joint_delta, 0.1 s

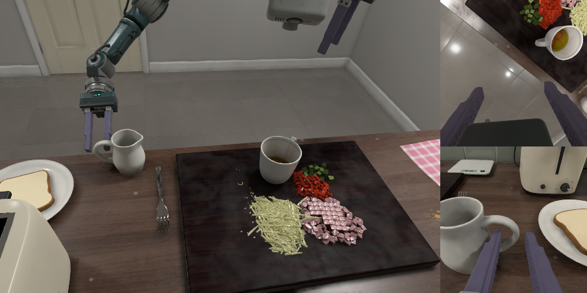R joints -21 42 21 58 -37 36 -103, 322 -508 67, 93 -1 -38, -4 -100 -6, 30. L joints 88 18 -67 104 94 -103 132, 295 13 298, 0 -16 -99, 71 -69 11, 80. Torso joints 727. Camera 881 -352 578, -71 17 -69, 17 98 7

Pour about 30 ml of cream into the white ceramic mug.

R560500470449489508491500 L500500500500500500499500
